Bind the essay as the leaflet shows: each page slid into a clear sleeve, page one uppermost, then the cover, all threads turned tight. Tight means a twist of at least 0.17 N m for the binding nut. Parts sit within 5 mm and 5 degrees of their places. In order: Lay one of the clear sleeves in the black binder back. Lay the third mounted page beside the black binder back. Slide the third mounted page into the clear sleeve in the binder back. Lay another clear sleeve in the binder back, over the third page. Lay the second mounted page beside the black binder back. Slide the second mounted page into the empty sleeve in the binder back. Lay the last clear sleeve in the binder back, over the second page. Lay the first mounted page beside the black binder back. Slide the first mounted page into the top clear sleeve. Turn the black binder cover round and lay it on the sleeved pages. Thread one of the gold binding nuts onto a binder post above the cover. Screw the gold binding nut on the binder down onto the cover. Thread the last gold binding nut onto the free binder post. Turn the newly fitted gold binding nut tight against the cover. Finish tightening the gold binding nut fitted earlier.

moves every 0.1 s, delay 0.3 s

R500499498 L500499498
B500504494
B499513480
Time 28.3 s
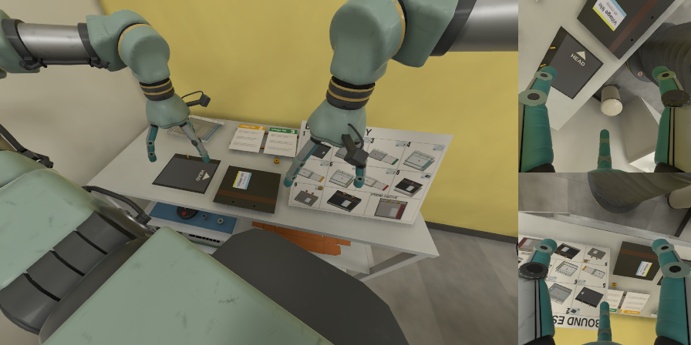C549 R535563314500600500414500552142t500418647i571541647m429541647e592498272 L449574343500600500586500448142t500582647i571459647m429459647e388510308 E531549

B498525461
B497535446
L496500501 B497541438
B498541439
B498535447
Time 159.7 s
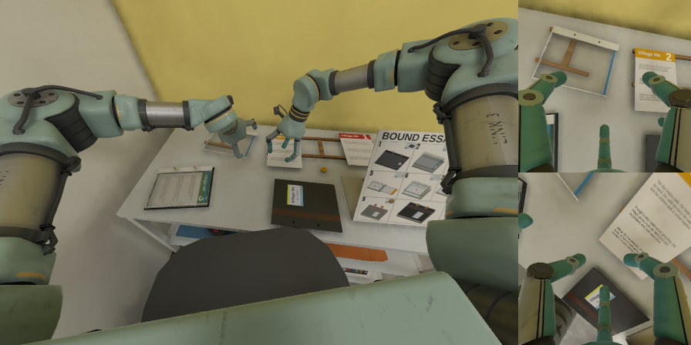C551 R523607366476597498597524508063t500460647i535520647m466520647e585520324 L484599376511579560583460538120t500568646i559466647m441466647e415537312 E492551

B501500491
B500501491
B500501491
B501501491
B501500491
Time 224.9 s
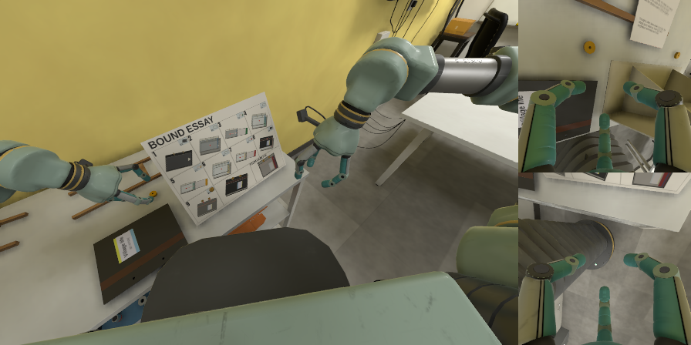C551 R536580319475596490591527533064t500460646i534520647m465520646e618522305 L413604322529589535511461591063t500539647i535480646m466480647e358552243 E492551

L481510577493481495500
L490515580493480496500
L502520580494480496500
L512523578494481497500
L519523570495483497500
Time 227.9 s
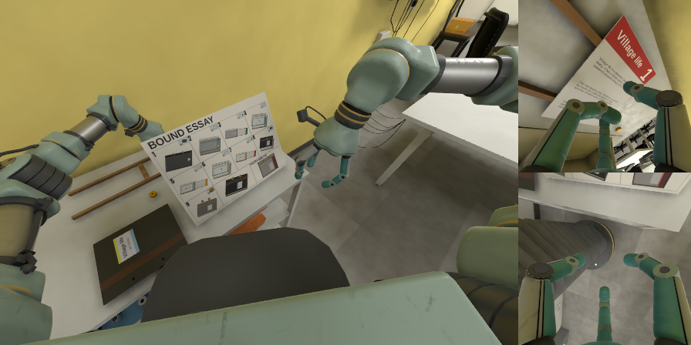C551 R536580319475596490591527533064t500460646i534520647m465520646e618522304 L409619387522592531458480588048t500539647i485508615m466480647e391562297 E492551

L500519497i500500493
L500522497500499500500t500497498i501500494
L500519497t500497498i501499494
L500516497t500497498i501499495
L497511494t500497498
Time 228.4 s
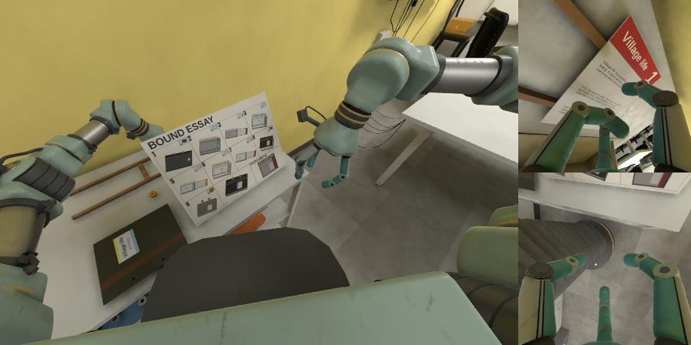C551 R536580319475596490591527533064t500460646i534520647m465520646e618522304 L409624386522592531458480588049t500536644i481511601m466480647e392563297 E492551

L491505490t500497498i500500499
L485502484t500497497
L480501479m503499500
L479501478m506498500
L479500478t500499500m509497500
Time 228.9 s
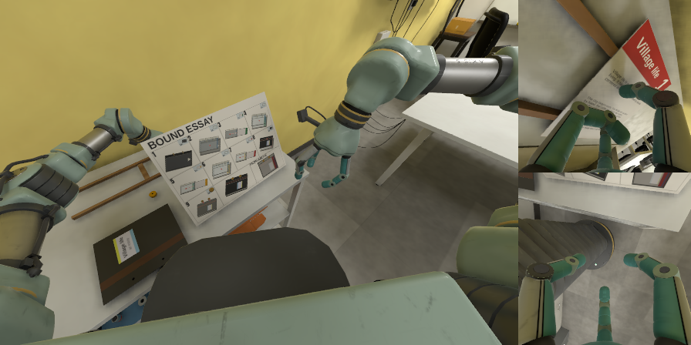C551 R536580319475596490591527533064t500460646i534520647m465520646e618522304 L407629385522592532457480588046t500531641i482510595m463481647e391567296 E492551

L483501482m511497499
L489501488m512496499
Lm511497498
Lm509498499
Lm505499499
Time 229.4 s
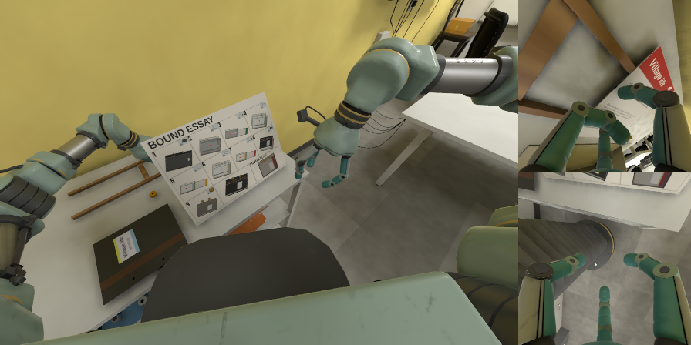C551 R536580319475596490591527533064t500460646i534520647m465520646e618522304 L400628378523592532457480588043t500529639i482510595m467480647e384567289 E492551

Lm500500501
Lm496501501
L498500497m493502502
L498491497m491502502
L495480496m490502502
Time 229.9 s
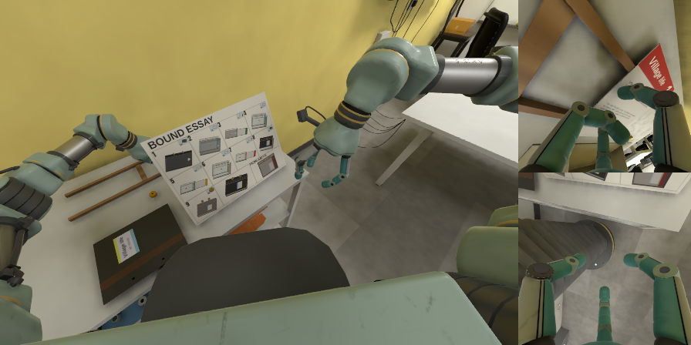C551 R536580319475596490591527533064t500460646i534520647m465520646e618522304 L399628377523592532457480588042t500529639i482510595m469479646e383567288 E492551

L482475489500498500500m496500500
L466478479501496500500m503499499
L452485471501495499500m506498499
L446490468501494499500m505499499
L445493468501495499500
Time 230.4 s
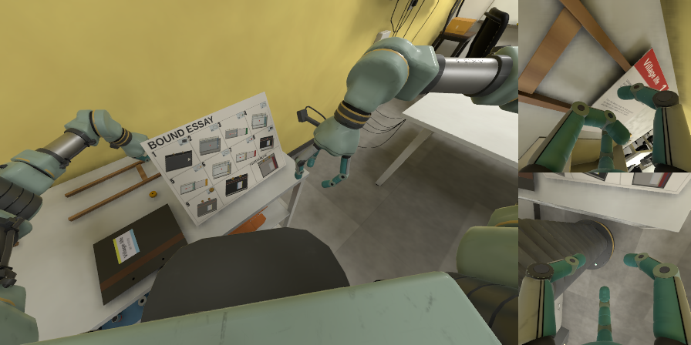C551 R536580319475596490591527533064t500460646i534520647m465520646e618522304 L396624375522592532456480588047t500529639i482510595m459482648e381565286 E492551

L448494470501495500500
L457494474501496500500m501500500
L467495480500496500500
L480496487
hold
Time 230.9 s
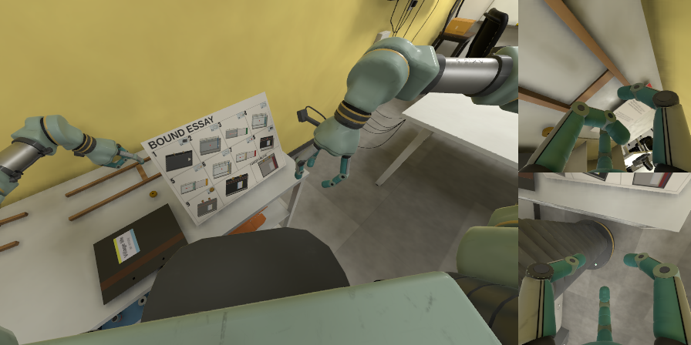C551 R536580319475596490591527533064t500460646i534520647m465520646e619522304 L375620363520591535449479584044t500529639i482510595m465481647e371562273 E492551

hold
hold
hold
B500500496
B500500484
B500500468
